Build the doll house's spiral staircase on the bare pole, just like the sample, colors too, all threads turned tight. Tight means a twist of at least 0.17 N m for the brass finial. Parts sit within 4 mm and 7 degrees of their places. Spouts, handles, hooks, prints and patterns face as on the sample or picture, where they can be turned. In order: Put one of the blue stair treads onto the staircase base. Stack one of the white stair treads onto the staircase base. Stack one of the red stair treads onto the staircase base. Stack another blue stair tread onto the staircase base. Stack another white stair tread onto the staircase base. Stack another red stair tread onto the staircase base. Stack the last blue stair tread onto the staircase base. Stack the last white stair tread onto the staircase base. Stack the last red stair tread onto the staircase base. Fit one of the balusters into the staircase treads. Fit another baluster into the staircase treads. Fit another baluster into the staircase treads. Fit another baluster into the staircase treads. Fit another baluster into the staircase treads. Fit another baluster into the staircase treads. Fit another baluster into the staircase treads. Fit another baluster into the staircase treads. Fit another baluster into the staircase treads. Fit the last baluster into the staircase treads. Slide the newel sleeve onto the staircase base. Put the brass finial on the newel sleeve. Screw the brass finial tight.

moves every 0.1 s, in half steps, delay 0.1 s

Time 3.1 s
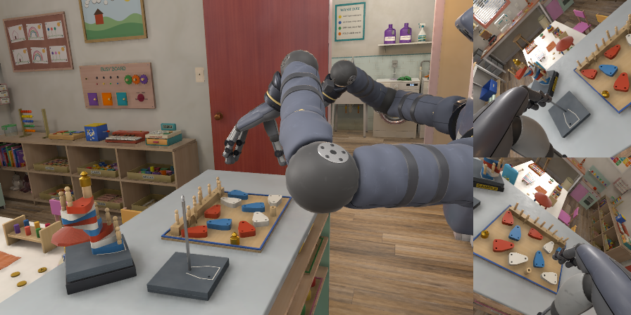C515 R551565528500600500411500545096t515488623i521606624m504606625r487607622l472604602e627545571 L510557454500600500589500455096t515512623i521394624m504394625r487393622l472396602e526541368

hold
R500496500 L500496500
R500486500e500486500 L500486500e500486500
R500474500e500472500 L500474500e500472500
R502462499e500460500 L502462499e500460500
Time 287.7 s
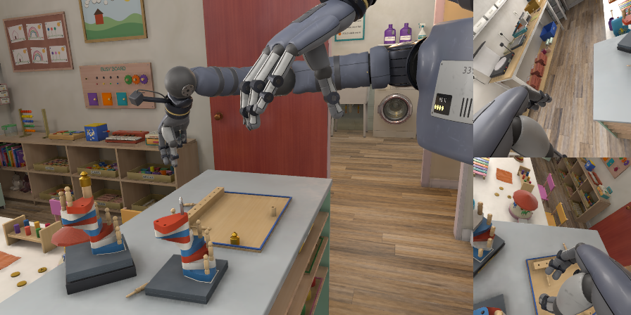C515 R457564495503600491460509591030t515524625i524570625m506569625r490541565l478539559e536518524 L515519377500600500599500515096t515512623i521394624m504394625r487393622l472396602e575502318

L501500502 B500500425
R501500502 B500500422
B500500420
B500500420
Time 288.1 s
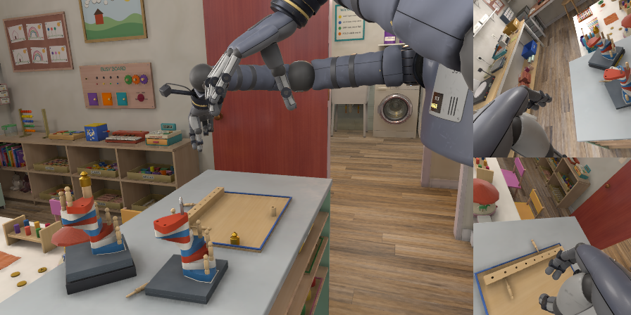C515 R472564529502600491479509597030t515524625i524570625m506569625r490541565l478539559e552518540 L505519402500600500600500496096t515512623i521394624m504394625r487393622l472396602e555502330

B500500423
B500500427
B500500432
B500500439
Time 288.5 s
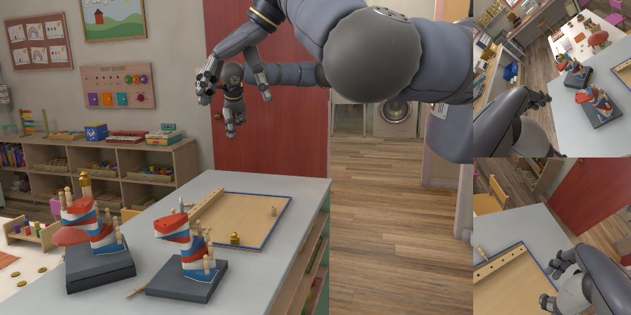C515 R497564565499600491502509600030t515525625i524570625m506569625r490541565l478539559e577518557 L500519433500600500596500473096t515512623i521394624m504394625r487393622l472396602e532502352

B500500448
L500500496 B500500458
R498498496 B500500469
B500500480
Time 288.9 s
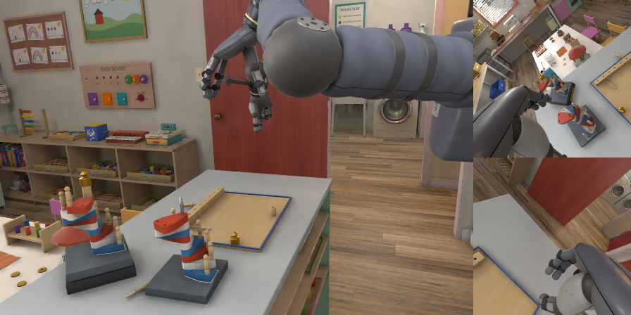C515 R519564586498600491518510598030t515525625i524570625m506569625r490541565l478539559e596518565 L500519455500600500591500458096t515512623i521394624m504394625r487393622l472396602e519502370

R496498495 L498500496 B500500491
L498500496 B507500498
B520500501
R496502502499500498500 B534500501
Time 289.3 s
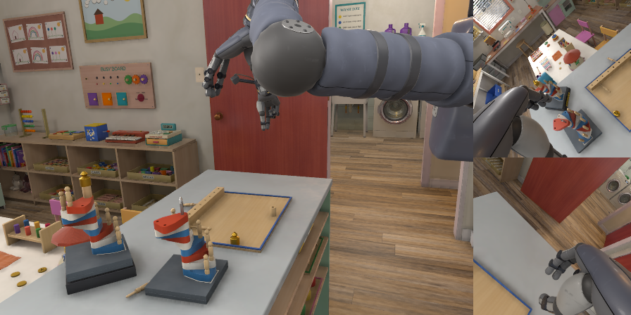C515 R524564590497600491521509597030t515525625i524570625m506569625r490541565l478539559e600518567 L501519460500600500589500454096t515512623i521394624m504394625r487393622l472396602e516502375

B545500501
B552500501
B554500501
B550500500
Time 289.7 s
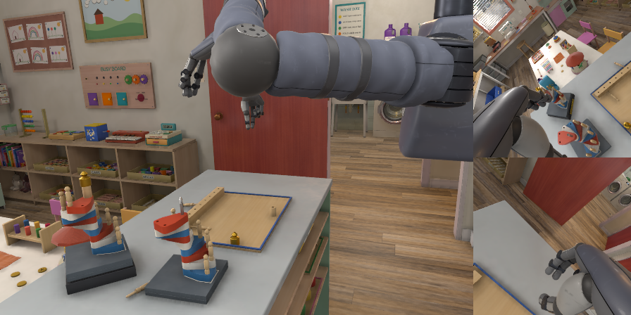C515 R507564598498600491521510597030t515525625i524570625m506569625r490541565l478539559e584518575 L484519468500600500589500455096t515512623i521394624m504394625r487393622l472396602e500502382

B541500500
B529500500
B514500500
hold
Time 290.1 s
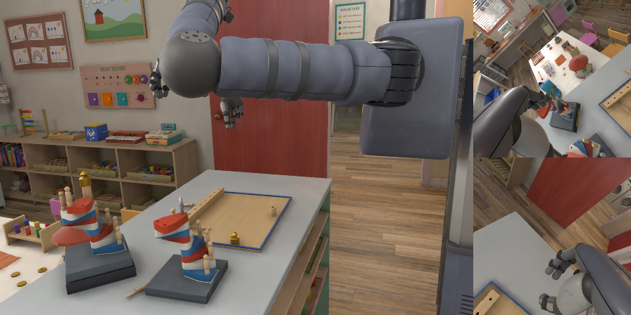C515 R490565607499600490521510597030t515525625i524570625m506569625r490541565l478539559e568518583 L467520477501600500589499455096t515512623i521394624m504394625r487393622l472396602e484502391

hold
hold
hold
hold
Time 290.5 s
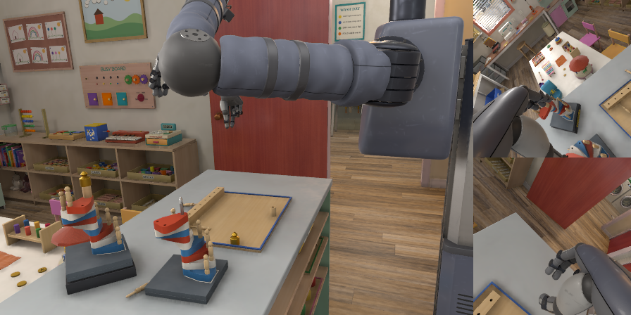C515 R491564606498600491521509597030t515525625i524570625m506569625r490541565l478539559e567518583 L468519476500600500589500455096t515512623i521394624m504394625r487393622l472396602e484502391

hold
R500500500
hold
hold
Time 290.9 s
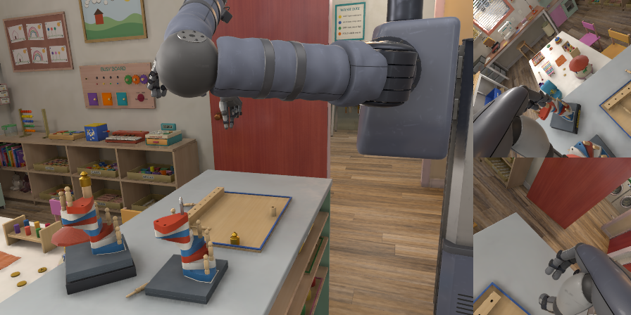C515 R490565607498600491521510597030t515525625i524570625m506569625r490541565l478539559e567518583 L467520477500600500589500455096t515512623i521394624m504394625r487393622l472396602e484502391

hold
Li499500500m500504500
Li498500500m500524497r500516501l500505502
Li496500500m501551480r500544493l502529507
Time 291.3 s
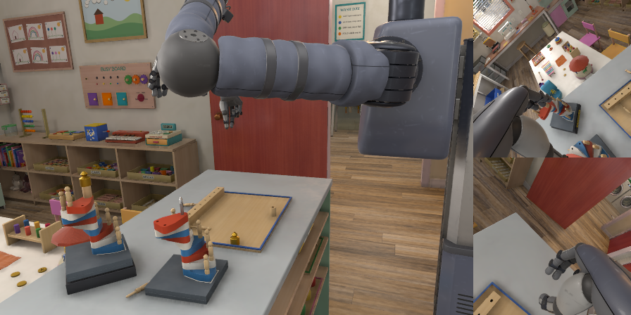C515 R490564607498600491521510597030t515525625i524570625m506569625r490541565l478539559e567518583 L467519477500600500589500455096t515512623i521394624m504395625r487393622l472396602e484502391

Li495500500m502555456r502562465l506558491
Lm502534457r503548448l507558463
Lm501512473r502520457l505533455
Lr501504481l501507467
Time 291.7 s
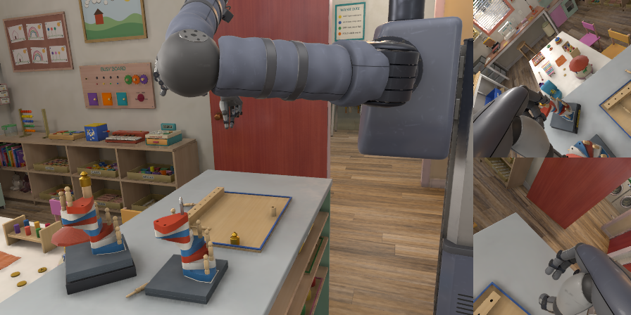C515 R490564607498600491521510597030t515525625i524570625m506569625r490541565l478539559e567518583 L468519477500600500589500455072t515512623i516395624m506454586r489457590l478454594e484502391

Lm500501495r500500496l500500489
Lt500498501i500502501r500500495l500500495
L495500493502502499500t500490501i500511501
L487500486504502498500t500488501i500512501r500500497
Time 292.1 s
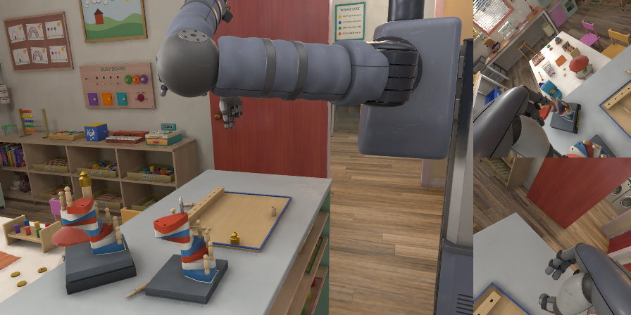C515 R490564607498600491521510597030t515525625i524570625m506569625r490541565l478539559e567518583 L467519477500600500589500455071t515512623i515397625m506456575r490460569l479462562e484502391

L470502471509504496500t500487501i500512496
L455504456512508493500i500510489
L444518444516510491500i501512483
L439534439518512490500t500499497i501510486
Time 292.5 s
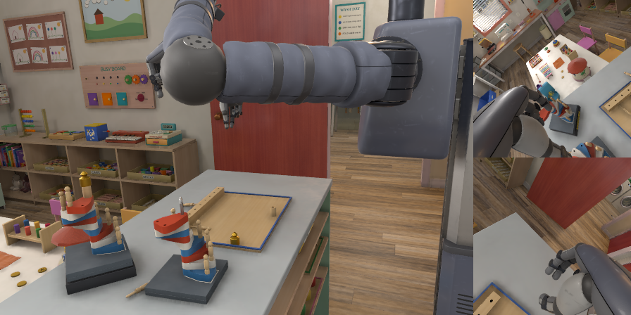C515 R490564607498600491521510597030t515525625i524570625m506569625r490541565l478539559e567518583 L462520472503600505587500451047t515497626i515414621m506456575r490460566l478461560e486506383

L439552437518512490500t500495493i501510492
L437564440517512489500t500490486i501510498
L438572441517512489500t500489484i501512500
L438574441517512489500t500490488i500505501
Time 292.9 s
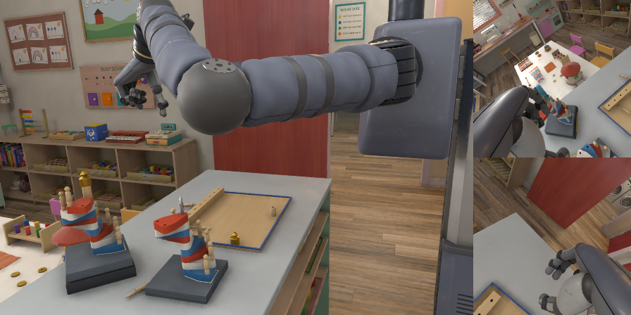C515 R490564607498600491521510597030t515525625i524570625m506569625r490541565l478539559e567518583 L449530459512598517582499443033t516490619i517428607m506456575r490460566l478461560e494514369

L437574440517510489500t501491494i501505500
L438574441517510489500t501490498e513520486
L446574449513510490500t501489499e507516495
L459574461510508493500t501497500
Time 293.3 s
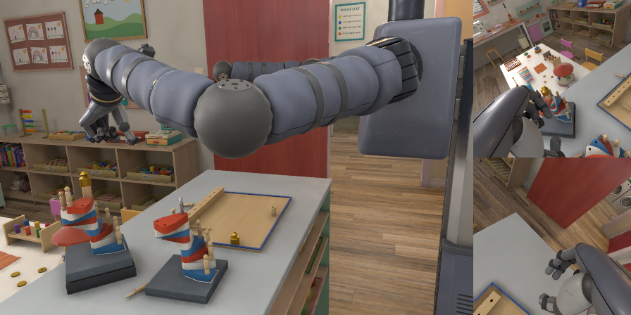C515 R490564607498600491521510597030t515525625i524570625m506569625r490541565l478539559e567518583 L434548445524593529577500436015t516476607i518436608m506456575r490460566l478461560e499520363

L475574478507504495500t500501499i500504499m500500498r500500498l501499498
L489574489t501499500i499500500m500500499r500500499l501500500
L497572497500502500500t501497500m500500501r500499500
L499572498t501496500m500500501r500500501l500500501
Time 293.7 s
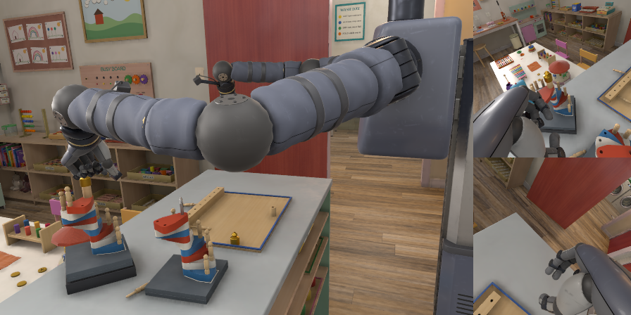C515 R490564607498600491521510597030t515525625i524570625m506569625r490541565l478539559e567518583 L430564441528590532575500434011t517473606i518437608m506456573r490460565l479461559e499525364

L500574500t500500499i500501499
L500574500t499500500i500501500
L503572501t500499500i500500501
L502572499i500499501
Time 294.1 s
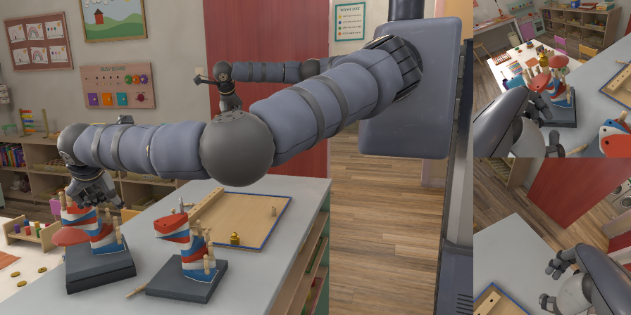C515 R490564607498600491521510597030t515525625i524570625m506569625r490541565l478539559e567518583 L430580441528591532574500433009t517471606i518437608m506456574r490460566l479461560e499531365

L500572500
L500574500e497524514
L501572502
L502574504
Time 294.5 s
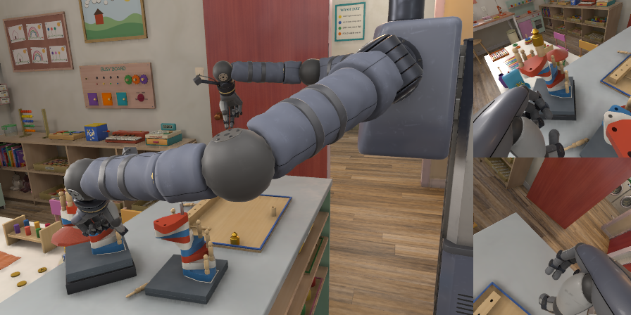C515 R490564607498600491521510597030t515525625i524570625m506569625r490541565l478539559e567518583 L430593441528591532575500433008t518470606i518436608m506456574r490460566l479461560e499535367

L503572507
L507572510
L507572512
L507574512
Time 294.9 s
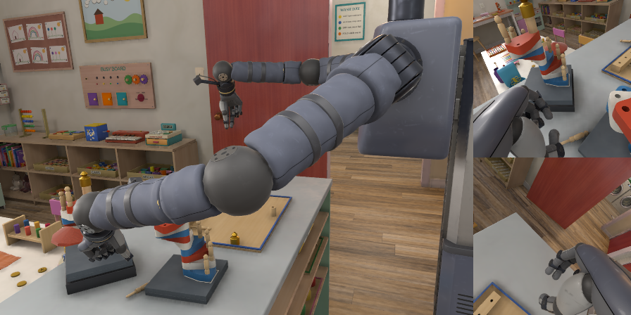C515 R490564607498600491521510597030t515525625i524570625m506569625r490541565l478539559e567518583 L430609442528591532574500433008t518470606i518436608m506456574r490460566l479461560e499542372

L505570513
L505564513
L504548509e499520522
L504530505
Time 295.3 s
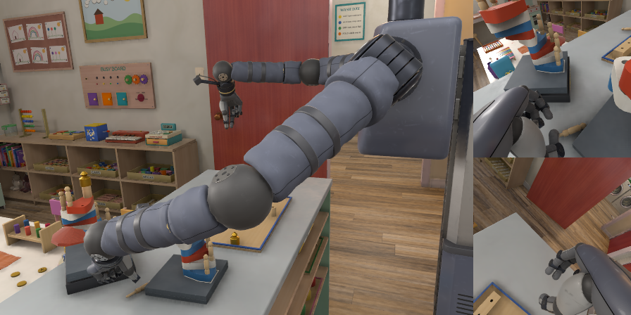C515 R490564607498600491521510597030t515525625i524570625m506569625r490541565l478539559e567518583 L432624445529590532574500433008t518470606i518436608m506456574r490460566l479461560e499551379

L503514503
hold
hold
L499510498
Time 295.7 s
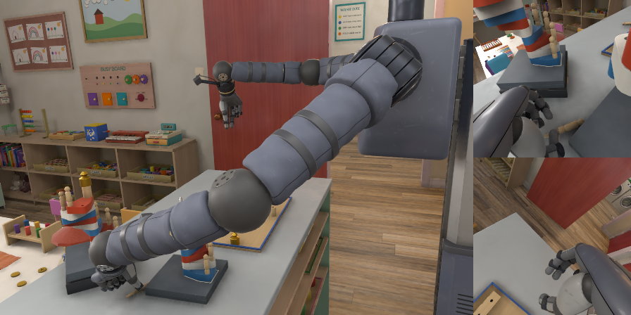C515 R490564607498600491521510597030t515525625i524570625m506569625r490541565l478539559e567518583 L432629446528591532575500433008t518470606i518436608m506456574r490460566l479461560e499552380

L499522498
L502528499
L502526499
L500524500
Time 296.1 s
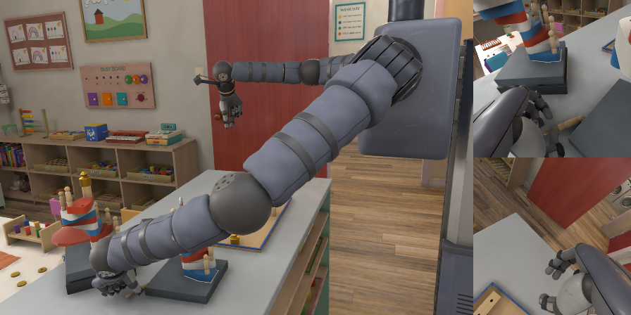C515 R490564607498600491521510597030t515525625i524570625m506569625r490541565l478539559e567518583 L432633445528591532575500433008t518470606i518436608m506456574r490460566l479461560e500555384

L500520500
hold
hold
Lt499496501i500504500
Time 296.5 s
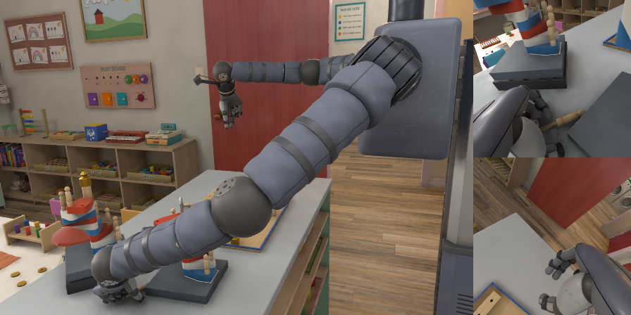C515 R490564607498600491521510597030t515525625i524570625m506569625r490541565l478539559e567518583 L432636446528591532575500433008t518470606i518436608m506456574r490460566l479461560e500557386

Li501505500
Lt500496500i501505500
L500502500i500505500
Lt500498500i500505500
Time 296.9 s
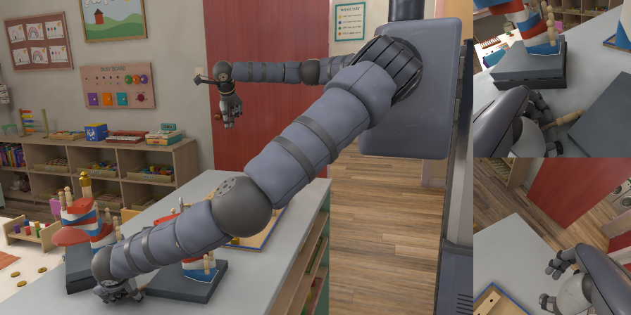C515 R490564607498600491521510597030t515525625i524570625m506569625r490541565l478539559e567518583 L432636445528591531575500433003t517466607i519441608m506457574r490460566l479461560e500557385

Lt500498500i500505500
Lt500498500i501505500
Lt500497500i501504500
Lt500501499i500501499
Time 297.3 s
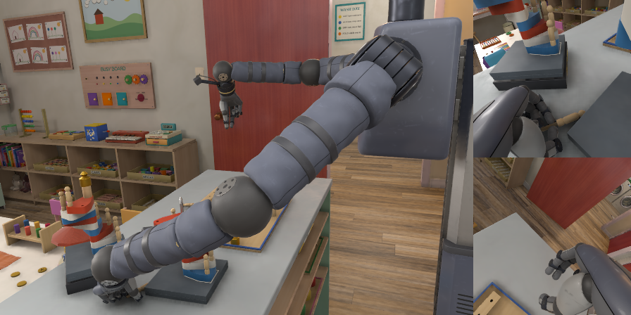C515 R490564607498600491521510597030t515525625i524570625m506569625r490541565l478539559e567518583 L432636446528591531575500433000t518464607i519446608m506457574r490460566l479461560e500557386

Lt500498498i500503497m500500498r500500498l500500498
Lm500500497r500500497
Li500502499m500500497r500500497l501500497
Lm500500497r500500497
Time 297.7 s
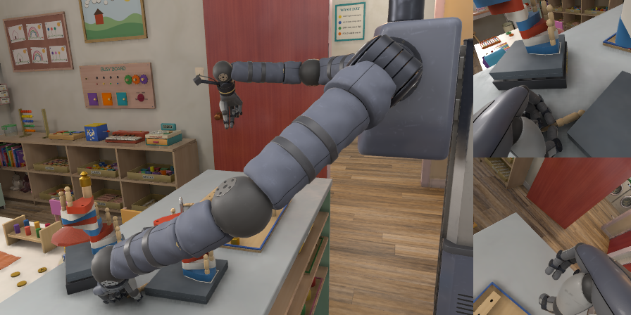C515 R490564607498600491521510597030t515525625i524570625m506569625r490541565l478539559e567518583 L432636445528591531575500433000t518464606i519447607m506456572r490460565l479461558e500557386

Lm500500497l500499498
Lr500499498
L500498500l500499499
L500492500
L500486500
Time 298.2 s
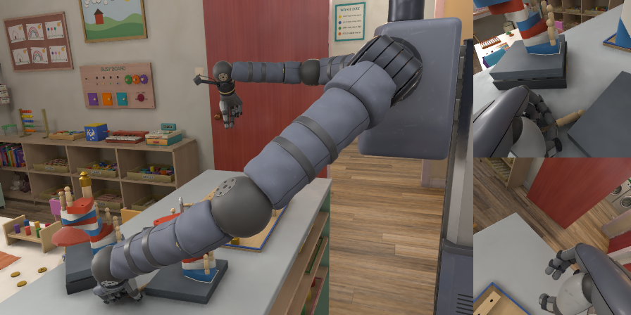C515 R490564607498600491521510597030t515525625i524570625m506569625r490541565l478539559e567518583 L432636445528591531575500433000t518464606i519447608m506456569r490459561l478460555e500557386

L499482498
L498482496
L497478497
L496476495
